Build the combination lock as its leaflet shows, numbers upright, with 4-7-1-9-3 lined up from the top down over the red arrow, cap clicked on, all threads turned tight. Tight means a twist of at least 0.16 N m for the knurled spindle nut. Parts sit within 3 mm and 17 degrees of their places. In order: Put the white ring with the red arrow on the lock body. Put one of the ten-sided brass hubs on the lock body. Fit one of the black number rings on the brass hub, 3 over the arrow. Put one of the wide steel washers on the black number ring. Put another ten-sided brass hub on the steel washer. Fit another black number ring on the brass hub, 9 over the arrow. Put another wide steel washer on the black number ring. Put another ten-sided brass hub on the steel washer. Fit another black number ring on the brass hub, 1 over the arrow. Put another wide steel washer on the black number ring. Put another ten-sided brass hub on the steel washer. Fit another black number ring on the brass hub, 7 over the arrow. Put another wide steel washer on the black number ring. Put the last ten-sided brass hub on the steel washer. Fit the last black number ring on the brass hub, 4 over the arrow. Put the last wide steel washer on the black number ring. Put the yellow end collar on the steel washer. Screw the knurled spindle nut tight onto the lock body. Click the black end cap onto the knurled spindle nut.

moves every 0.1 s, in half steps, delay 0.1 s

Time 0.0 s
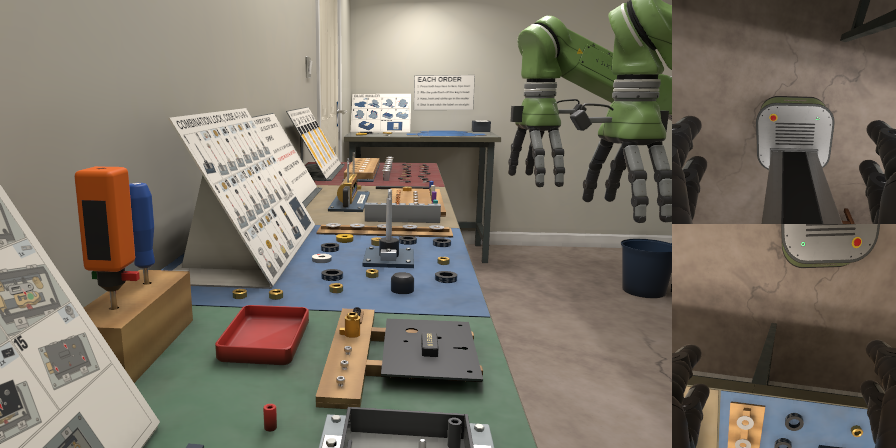C513 R602544535500600500506500400126t518426647i518574647m482574647r482426647e674507533 L611544461500600500494500600126t518574647i518426647m482426647r482574647e679508437

R502498500 L502498500
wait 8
R502498498500498500500 L502500498
R494494487500488500500t500506500i500494500m500494500r500506500 L492500487500498500500
R482490475500478500500t500512500i500489500m500489500r500511500e477496498 L479500471500494500500
R466486457500468500500i500489500m500489500r500511500e464494494 L465498449500490500500
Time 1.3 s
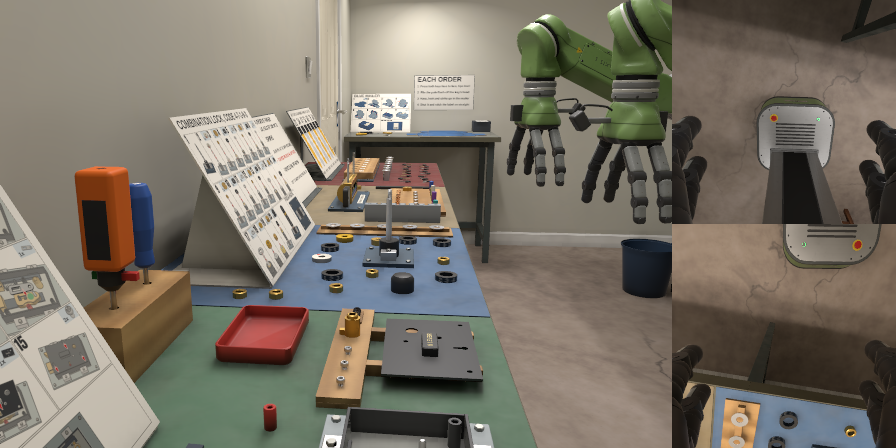C513 R600543532500600500514500401120t518432647i518568647m482568647r482432647e672507533 L609544458500600500492500600126t518574647i518426647m482426647r482574647e678508437

R456482442500458500500t500509499i500489499m500489499r500511499 L459500426500486500500
R449480436500452502500t500506500i500489500m500489500r500511500 L462498407500482502500
R446482432498450502500t500505500i500489500m500489500r500511500 L473498397500482502500
R446484430498448500500t500506500i500488500m500488500r500512500 L486498391498482500500
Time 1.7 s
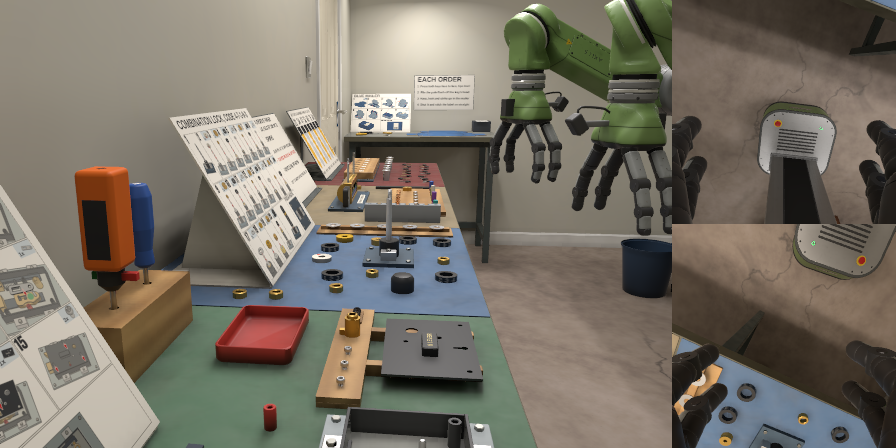C513 R589540519500600500547500412096t518442647i518554647m482554647r482446647e661503530 L601545439500600501480499598126t518574647i518426647m482426647r482574647e674507435

R448486430500448502500t500507500i500489498m500489498r500511498 L495498387498480500500
R446490430498448502500t500508500i500489494m500489494r500511494 L506500388498480500500
R446492430498450502500t500508500i500488488m500488488r500512488 L516500388498482500500
R449494436498452502500t500508499i500487486m500487486r500513486 L524498391498482500500
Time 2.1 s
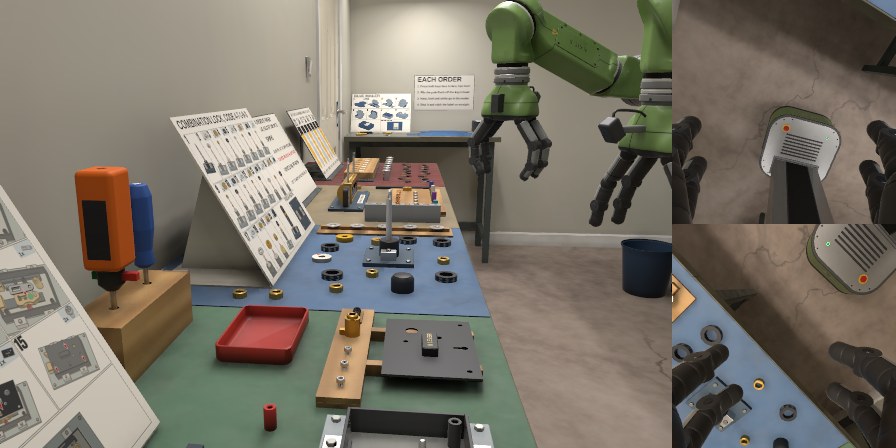C513 R577538503501600501577500436072t518451647i518539641m482539641r482461641e648498523 L602545415500600501466499594126t518574647i518426647m482426647r482574647e673506431

R454496443498456502500t500509494i500489489m500489489r500511489 L533498393498482500500
R467496459498464502500t500509491i500489494m500489494r500511494 L541498396498482500500
R482496475498474502500t500510488i500492498m500492498r500508498 L550498398498482500500
R492498489t500511489e493498495 L557498403498480500500e507510483
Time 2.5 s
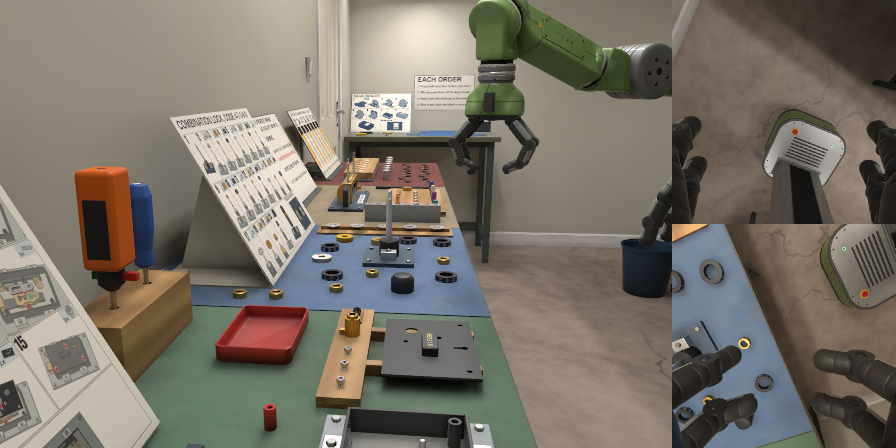C513 R569537494501600501591500459046t518463638i518526630m482526630r482474630e639495518 L610545392500600501454499589126t518574647i518426647m482426647r482574647e675505427

R500498498498496502500t500510492e500496500 L562498411498482498500e505510483
Rt500508496 L560498421498484498500
Rt500497502i500499500m500499500r500501500 L552498437498486498500
R502502502t500503498i500492497m500492497r500508497 L539500457498490498500
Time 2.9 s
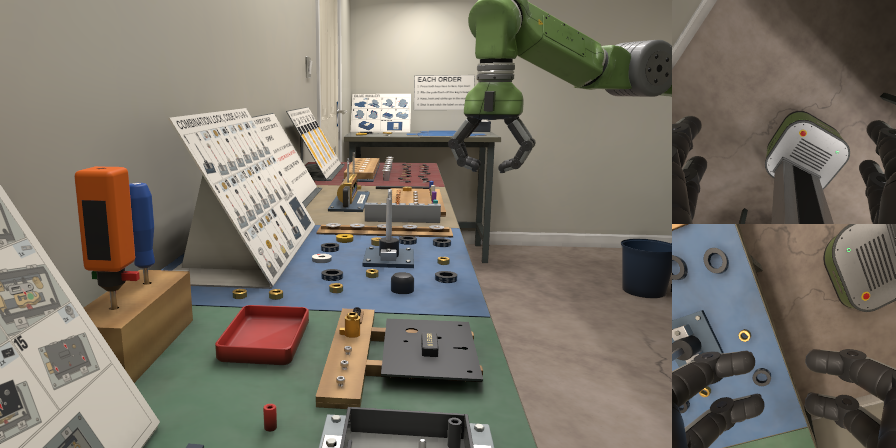C513 R569537493500600500592500460034t518473631i518523630m482523630r482477630e640495518 L622545374500600501443499582126t518574647i518426647m482426647r482574647e677506423

Rt500503499i500500501m500500501r500500501 L526498473498494500500
Rt500507498i500497499m500497499r500503499 L514498489
Rt500503501i500504502m500504502r500496502
L502498502498500498500
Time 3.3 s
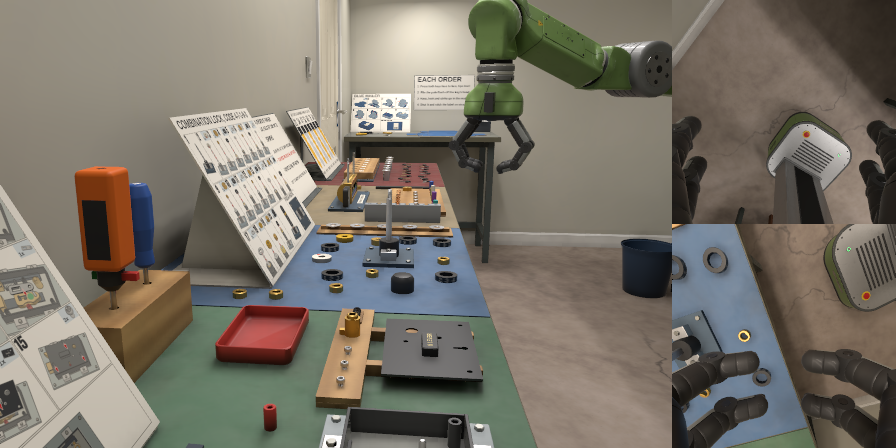C513 R569537493500600500592500460027t518477630i518520630m482520630r482480630e640495518 L626545371499600501441499581126t518574647i518426647m482426647r482574647e677506423

hold
Ri500501500m500501500r500499500
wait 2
L503498504
R505498503
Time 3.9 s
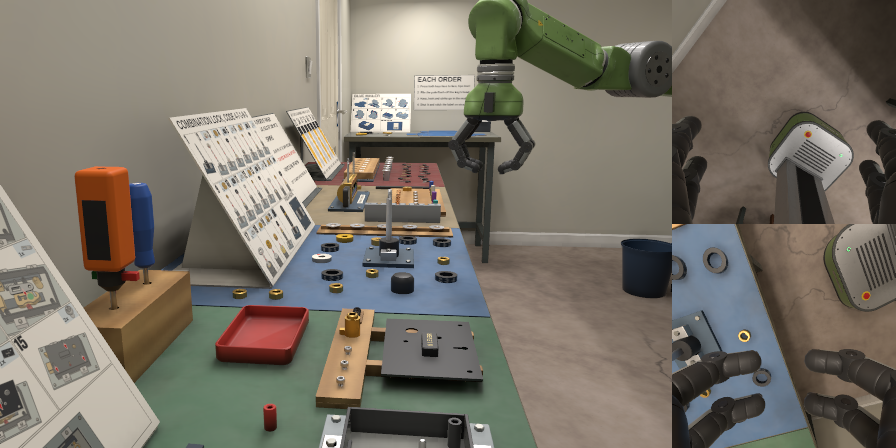C513 R569537493500600500592500460030t518477631i518523631m482523631r482477631e640495518 L626545371500600500441500581126t518574647i518426647m482426647r482574647e677506423

L503496504
hold
hold
L502500502
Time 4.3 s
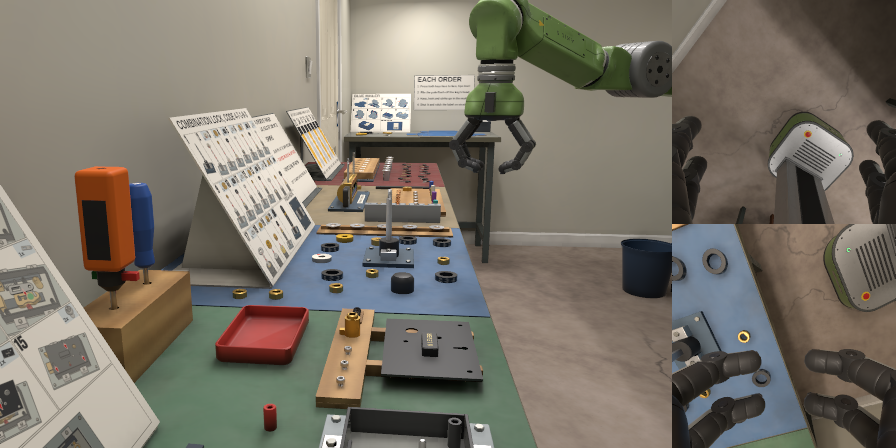C513 R569537493500600500592500460030t518477631i518523631m482523631r482477631e640495518 L626544371500600500441500581126t518574647i518426647m482426647r482574647e677505423

B501501499
B505505495
B510511489
B516518483
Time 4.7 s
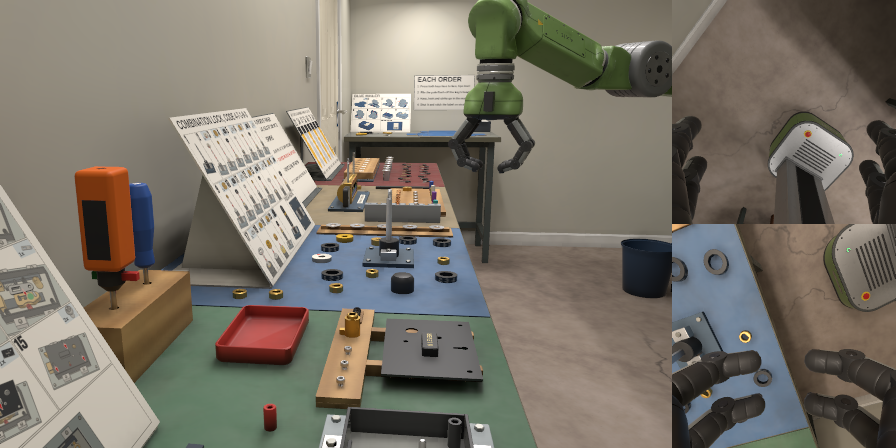C513 R568537494500600500591500459030t518477631i518523631m482523631r482477631e638495517 L623544371500600500442500581126t518574647i518426647m482426647r482574647e674505421

B521524478
B526529473
B531533468
B535537463
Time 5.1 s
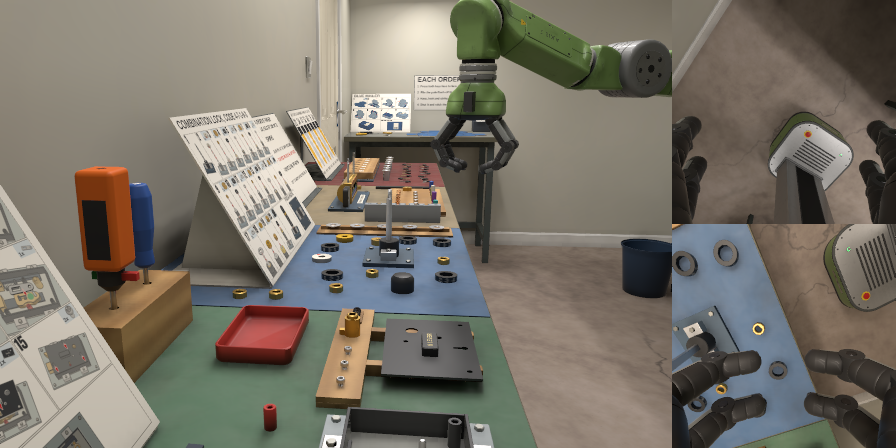C513 R559537492500600500588500452030t518477631i518523631m482523631r482477631e631495509 L603544364500600500449500586126t518574647i518426647m482426647r482574647e659506411

B539541459
B542544456
B545547454
B546549452
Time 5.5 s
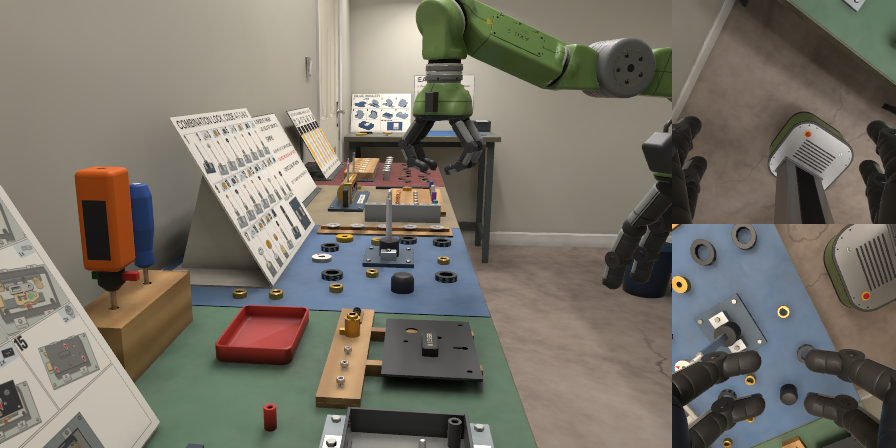C513 R544537491500600500580500441030t518477631i518523631m482523631r482477631e617495499 L571544359500600500460500592126t518574647i518426647m482426647r482574647e633505399

B548551451
R502498502 B549552449
B549552449
B549551449
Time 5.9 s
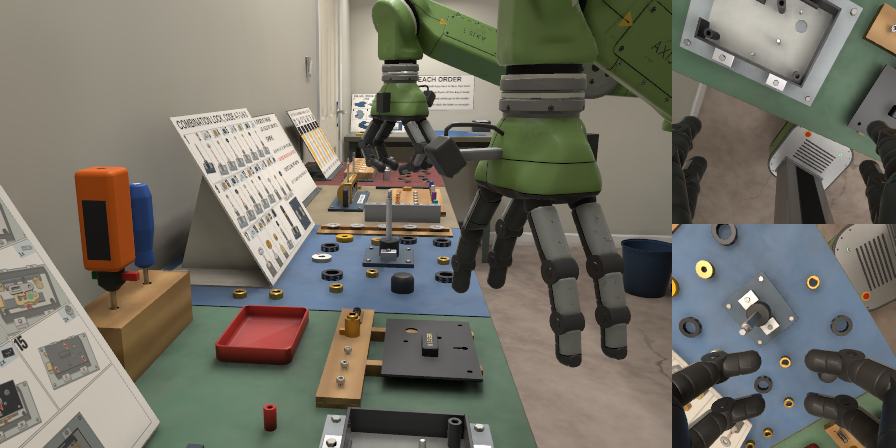C513 R526537493500600500571500429030t518477631i518523631m482523631r482477631e600495490 L533545358500600500475500597126t518574647i518426647m482426647r482574647e600505388

B548549451
B546548453
B543545456
B540542458
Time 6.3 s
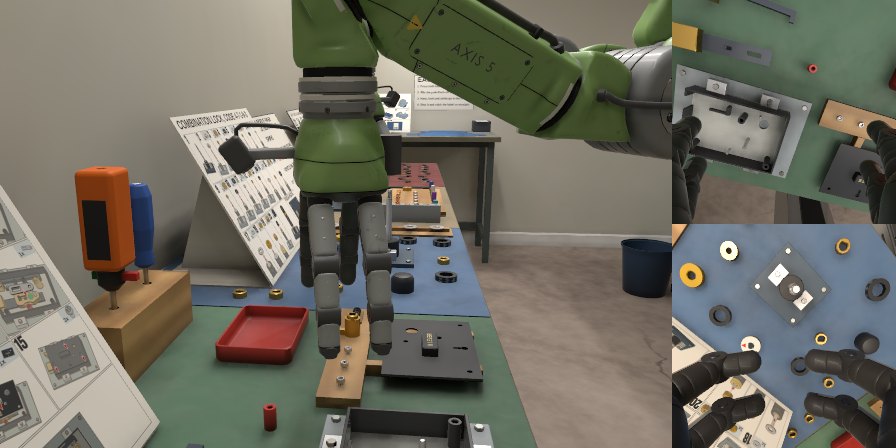C513 R509537497500600500560500420030t518477631i518523631m482523631r482477631e583495483 L497545363500600500489500599126t518574647i518426647m482426647r482574647e568505382

B536539462
B532535466
B527530471
B522524477
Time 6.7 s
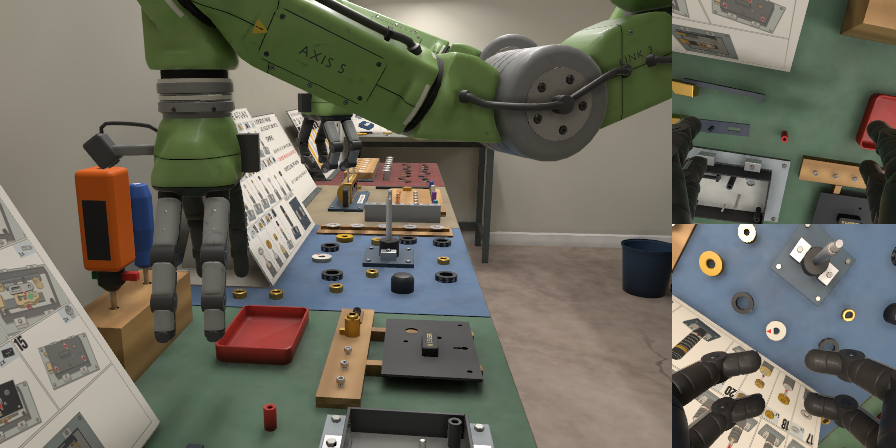C513 R498537501500600500551500414030t518477631i518523631m482523631r482477631e570495480 L472545369500600500499500600126t518574647i518426647m482426647r482574647e545505381

B517519482
B512513487
B507507493
hold
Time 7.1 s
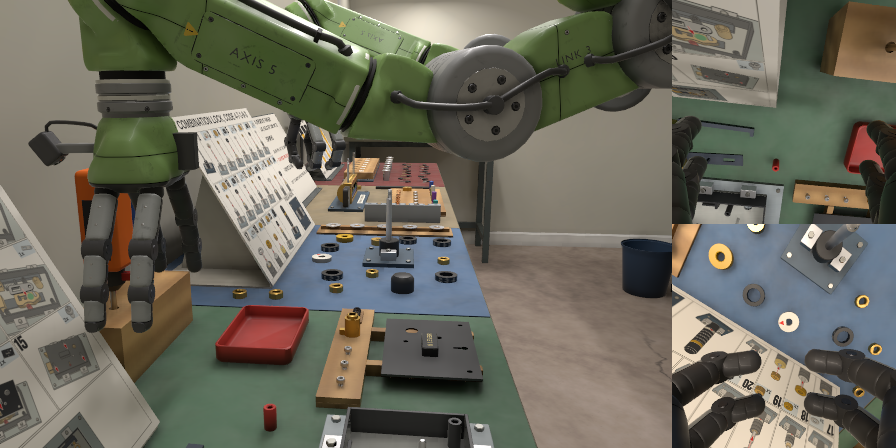C513 R493537504500600500547500412030t518477631i518523631m482523631r482477631e565495479 L462545372500600500503500600126t518574647i518426647m482426647r482574647e536505382

hold
hold
hold
hold
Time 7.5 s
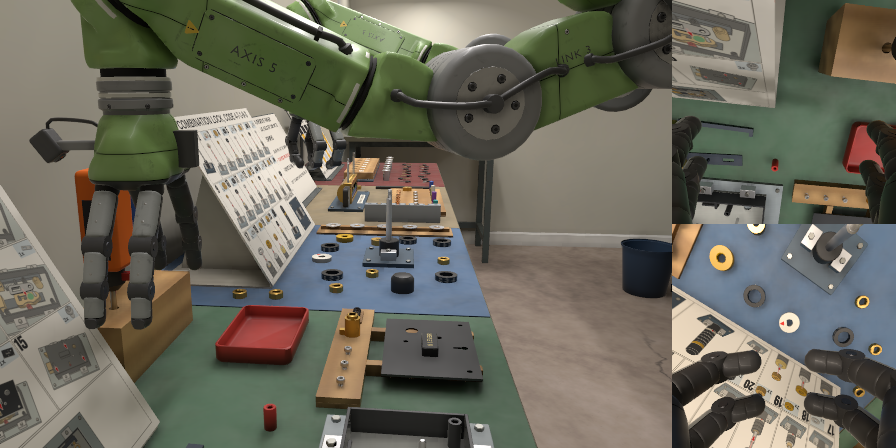C513 R494537504500600500547500412030t518477631i518523631m482523631r482477631e564495479 L463544372500600500503500600126t518574647i518426647m482426647r482574647e535505382

R502516500
R506534499
R508556499
R510572498
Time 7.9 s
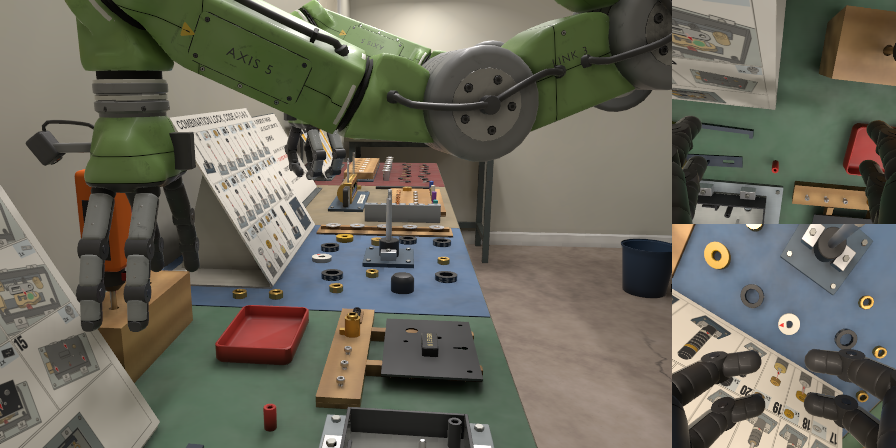C513 R494544503500600500547500412030t518477631i518523631m482523631r482477631e565499479 L462544372500600500503500600126t518574647i518426647m482426647r482574647e535505382

R512586498
R510588498
R510586496
R508576497
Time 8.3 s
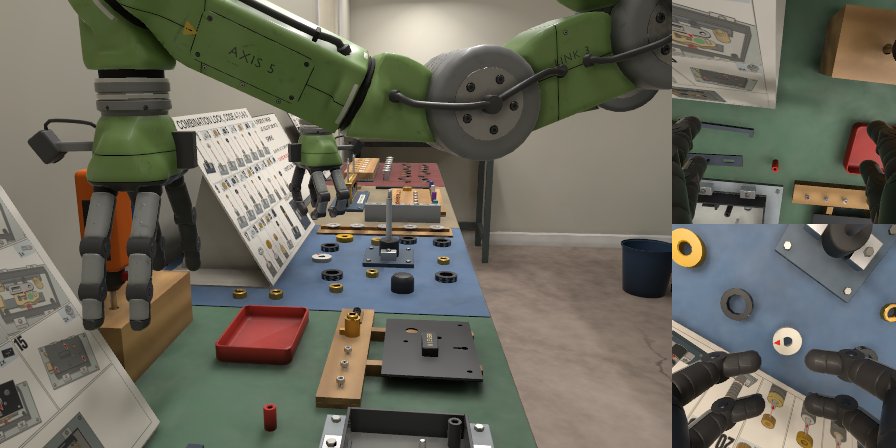C513 R496563503501600500547500412030t518477631i518523631m482523631r482477631e568510478 L462544372500600500503500600126t518574647i518426647m482426647r482574647e535505382

R508554497
R506534497
R504516499
hold
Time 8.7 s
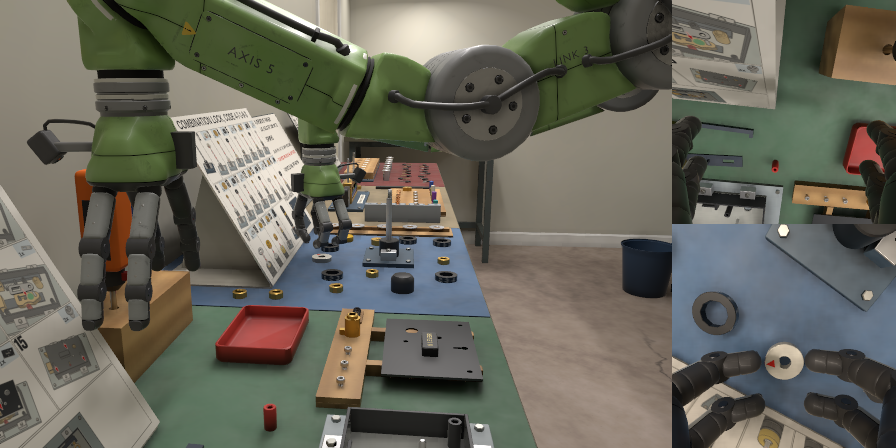C513 R497572502500600500547500412030t518477631i518523631m482523631r482477631e569514478 L462544372500600500503500600126t518574647i518426647m482426647r482574647e535505382

hold
hold
R504512499
R504524499
R504528501
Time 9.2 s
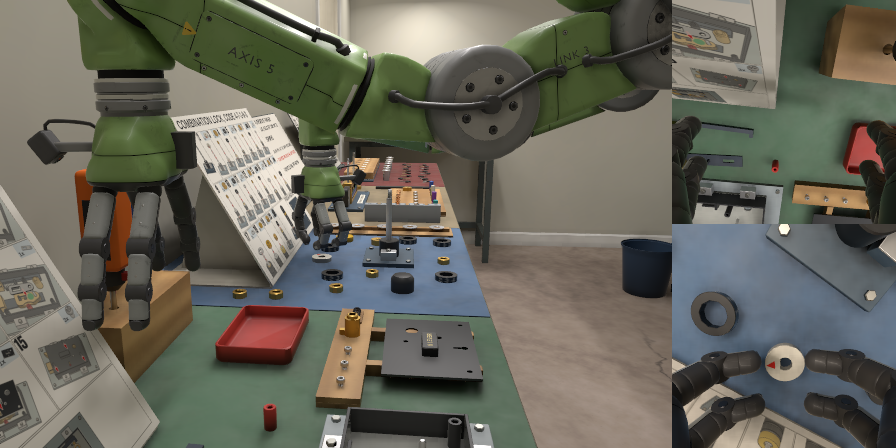C513 R497574502500600500547500412030t518477631i518523631m482523631r482477631e570515477 L462544372500600500503500600126t518574647i518426647m482426647r482574647e535505382

R502526500
R502518500
R502512500t500504500i500497500m500497500r500503500
Rt500506500i500495500m500495500r500505500
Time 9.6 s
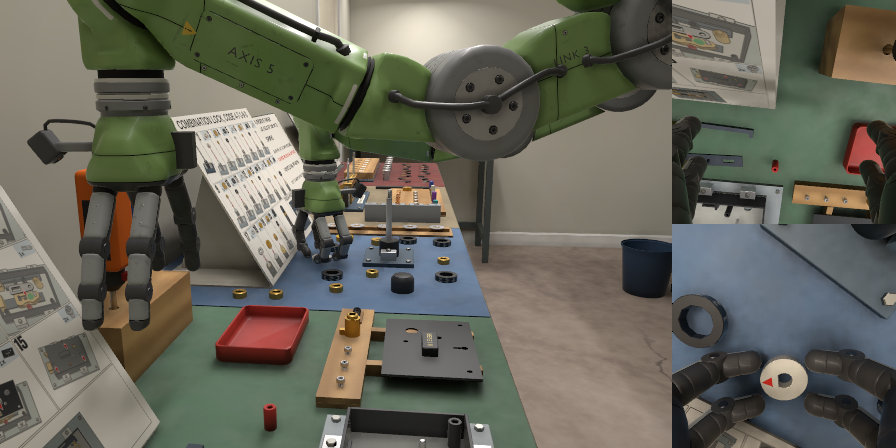C513 R497579503500600500547500412030t518477631i518523631m482523631r482477631e570517477 L462544372500600500503500600126t518574647i518426647m482426647r482574647e535505382

hold
Rt500503500i500495500m500495500r500505500
Rt500502500i500495500m500495500r500505500
Rt500502500
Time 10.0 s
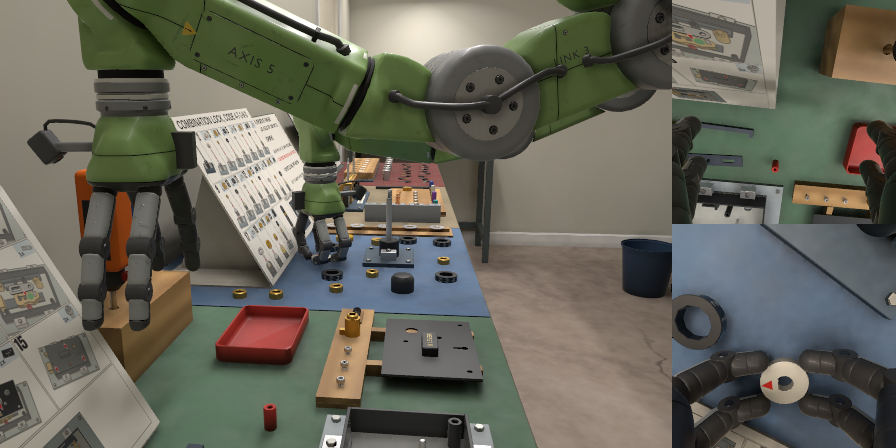C513 R497579503500600500547500412019t518483631i518517631m482517631r482483631e570517477 L462544372500600500503500600126t518574647i518426647m482426647r482574647e535505382

Rt500499499i500499499m500499499r500501499
Rt500501498i500496497m500496497r500504497
hold
R502490500i500497498m500497498r500504498
R504478499500502500500i500497499m500497499
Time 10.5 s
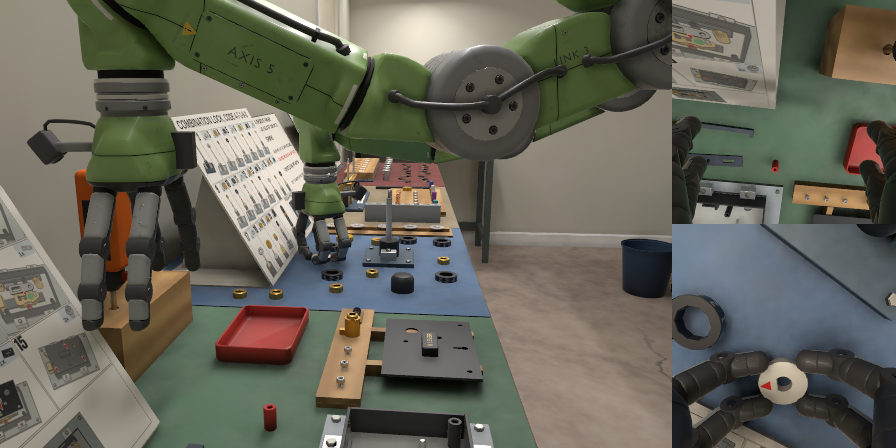C513 R497579503500600500547500412017t518483630i518516630m482516630r482483630e570517477 L462544372500600500503500600126t518574647i518426647m482426647r482574647e535505382

R506464501500512500500
R508452501500526500500
R514444500500544500500
R520442501500558500500
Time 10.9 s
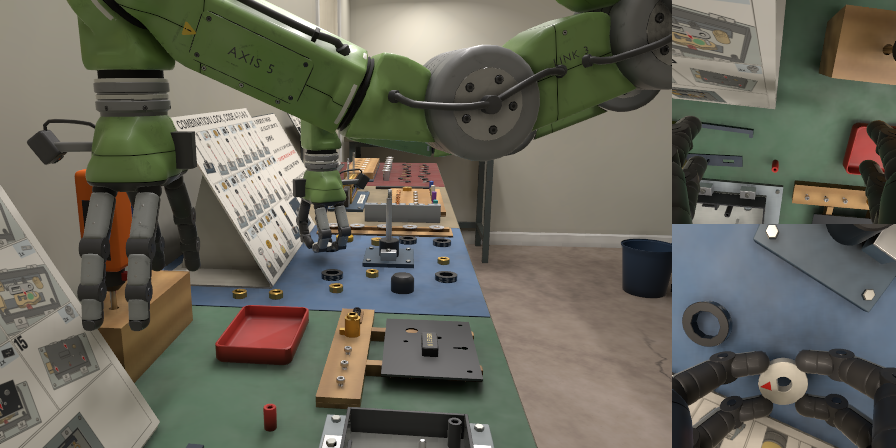C513 R498571503500600500535500406017t518483630i518516630m482516630r482483630e571515477 L462544372500600500503500600126t518574647i518426647m482426647r482574647e535505382

R525442502500570498500
R529444501500578498500
R533446503500582498500e514484500
R535448502500584498500
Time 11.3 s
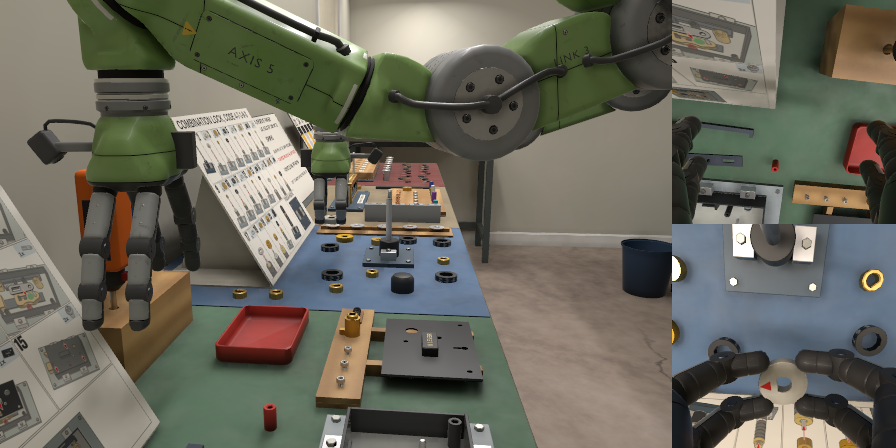C513 R503559503500600500482500402017t518483630i518516630m482516630r482484630e575513477 L462544372500600500503500600126t518574647i518426647m482426647r482574647e535505382

R537448502500584500500
R541452501500582500500
R543452501498582498500
R543454501498582498500
